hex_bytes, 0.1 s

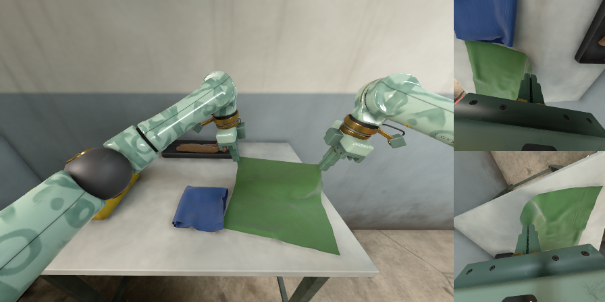R 286 270 357, -17 97 17, -17 14 -97, 1. L 30 271 405, 22 97 10, 17 -14 97, 2. Base. Head 0 32. Camera 1242, 0 52 85, 100 0 0

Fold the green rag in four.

7FC82A807800800800FFF8007DF804800800800F58800800800800800
